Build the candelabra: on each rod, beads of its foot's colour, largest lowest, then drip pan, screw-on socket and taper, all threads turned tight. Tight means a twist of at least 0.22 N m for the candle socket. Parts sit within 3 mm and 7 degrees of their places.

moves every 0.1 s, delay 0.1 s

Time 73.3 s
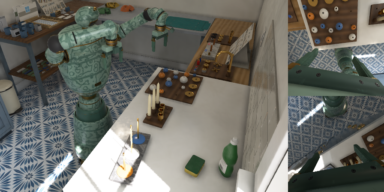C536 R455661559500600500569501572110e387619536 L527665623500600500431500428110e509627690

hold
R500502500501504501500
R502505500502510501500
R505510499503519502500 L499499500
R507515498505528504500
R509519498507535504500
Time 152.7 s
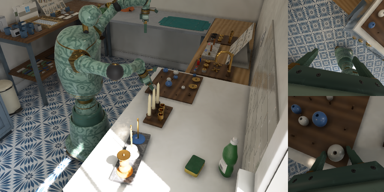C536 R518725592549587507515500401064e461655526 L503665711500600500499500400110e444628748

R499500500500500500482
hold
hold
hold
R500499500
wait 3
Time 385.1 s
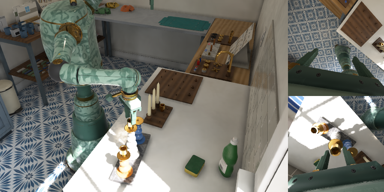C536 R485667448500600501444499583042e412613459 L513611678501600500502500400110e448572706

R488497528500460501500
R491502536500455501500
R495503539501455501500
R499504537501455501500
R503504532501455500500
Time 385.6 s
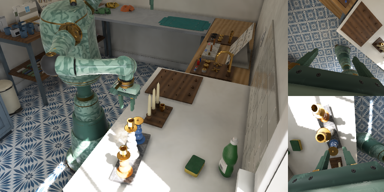C536 R480665465499600500402499520042e409608459 L513611678501600500502500400110e448572706

R505503526501455500500
R506502521500456500500
R507502521500455500500
R508503523500455500500
R511503526500455500500
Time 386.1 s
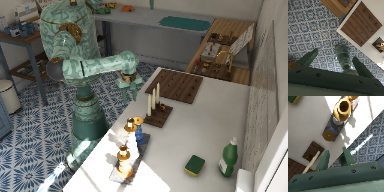C536 R484667479499600499421499439042e415616460 L513611678501600500502500400110e448572706

R513503528501455501500
R514503528501455501500
R514504529500455500500
R514503529500455499500
R514503529500455500500
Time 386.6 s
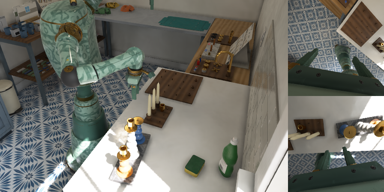C536 R491669494499600499495499400042e427626464 L513611678501600500502500400110e448572706

R514503530500455500500
R514503530501455500500
R514503527501454500500
R513503525500455500500
R512502523500455500500
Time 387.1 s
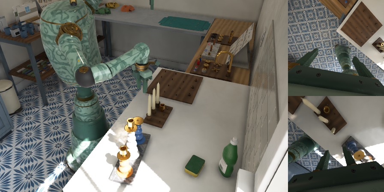C536 R499671510500600499573500431042e440628470 L513611678501600500502500400110e448572706

R512502521501455500500
R513502519501455500500
R514502518500455500500
R521503523500455500500
R529503528500455500500
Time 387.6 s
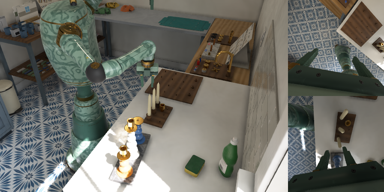C536 R507672521500600500599500510042e451625478 L513611678501600500502500400110e448572706

R532503526500455500500
R531503521501455500500
R529505515501455500500e522495524
R525508511500457500500e517500522
R519519508500468499500e513505518
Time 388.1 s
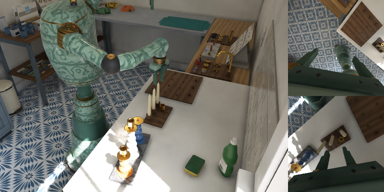C536 R523675533499600500557500582042e465623492 L513611678501600500502500400110e448572706

R514530505500482499500e506513513
R507538502500492499500
R501542500
R499542499
R499539500
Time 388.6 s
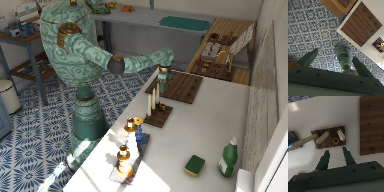C536 R528693535500600500535500594042e467632497 L513611678501600500502500400110e448572706

R499530500
R499521500
R499510500
hold
hold
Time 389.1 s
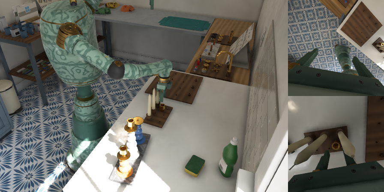C536 R528705535500600500535500594042e466637499 L513611678501600500502500400110e448572706

hold
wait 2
R501508499
R502516499
R501522499
R500524500
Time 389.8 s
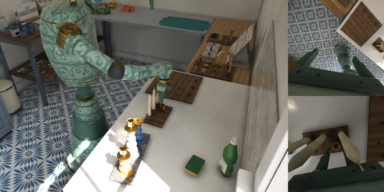C536 R529710535500600500535500594042e466640501 L513611678501600500502500400110e448572706

R499522500
R499518500
R500514500500500500500
R500510500
R499506500
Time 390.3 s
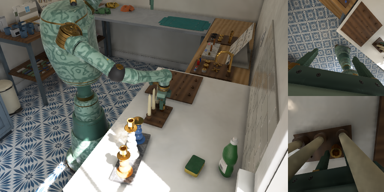C536 R529721535500600500535500593042e466644505 L513611678501600500502500400110e448572706

hold
hold
R500499500500500500484
hold
hold
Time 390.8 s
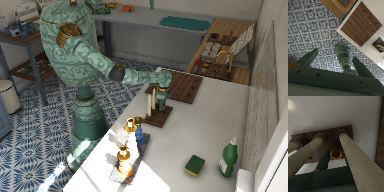C536 R529722535500600500535500594042e466645506 L513611678501600500502500400110e448572706

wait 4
R499499500500500500492
hold
hold
R500489500
R500478500e499493491
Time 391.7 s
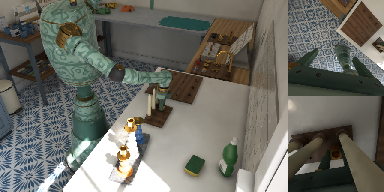C536 R529721535500600500535500594033e466644505 L513611678501600500502500400110e448572706

R499467499
R497459494
R492460483500502500500
R486467471500503500500
R482476462501504501500
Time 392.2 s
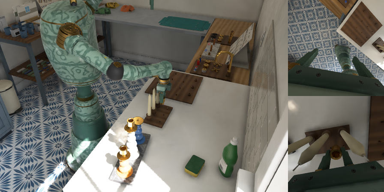C536 R527703530500600500537500593033e463635492 L513611678501600500502500400110e448572706

R479482458501504501500
R478484457500504500500
R479484456499504500500
R479484457500503501500
R479484457500503501500
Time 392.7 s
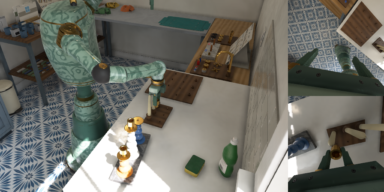C536 R516693506500600500544500590033e448627475 L513611678501600500502500400110e448572706

R479485457500504500500
R479485457500504500500
R478484457500504501500
R479484457499504500500
R481486461499503500500
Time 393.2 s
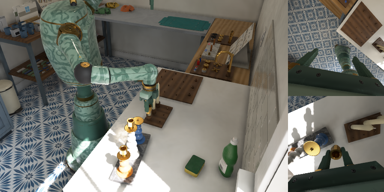C536 R504685482500600500550500587033e432620465 L513611678501600500502500400110e448572706

R483488467500503500500
R488491475
R492494484500502501500
R496497492
R499499498499500500500
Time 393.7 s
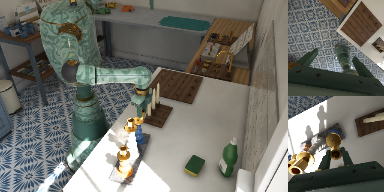C536 R497680468500600501554500584033e425617462 L513611678501600500502500400110e448572706

hold
hold
R493501505
R488504508
R489505507
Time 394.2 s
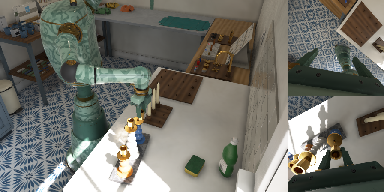C536 R496681469500600500554500584033e423617462 L513611678501600500502500400110e448572706

R493505504
R497505502
R499505501
R500505501
R500505500
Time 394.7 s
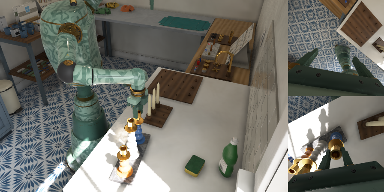C536 R493684471500600500554500584033e422617462 L513611678501600500502500400110e448572706

R499503500
hold
R500500500
hold
R500500500500502500500
R500500500500514500500
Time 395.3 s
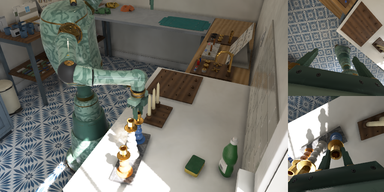C536 R493685471500600500554500584033e422618462 L513611678501600500502500400110e448572706

R500501500500529500500
R500501500500542499500
R500501500500549499500
R500501500500552500500
R501501500500553499500
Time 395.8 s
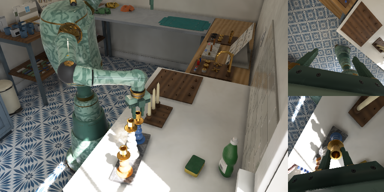C536 R493685471500600500595500531033e422618462 L513611678501600500502500400110e448572706

R501501500500554499500
R501501500500553500500
R501501500500553499500
R502501500499553499500
R502501500499554500500
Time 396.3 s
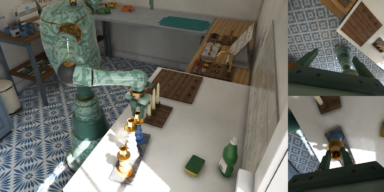C536 R493685471500600501577501436033e422619462 L512611678501600500502500400110e448572706

R502501500499554499500
R502501500499553500500
R502501499499553500500
R502501499499554500500
R502501499499554500500
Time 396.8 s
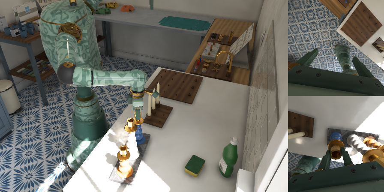C536 R493685471500600501486501401033e422620462 L512611678501600500502500400110e448572706

R502501499499553500500
R502501499499554500500
R502501498499554500500
R502501498499553500500
R502501498499553500500
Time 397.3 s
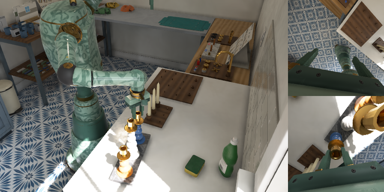C536 R493685472500600501408500460033e421621462 L512611678501600500502500400110e448572706

R502501498499553500500
R502501498499554500500
R501501498499554500500
R501501498499554500500
R501501498500553500500
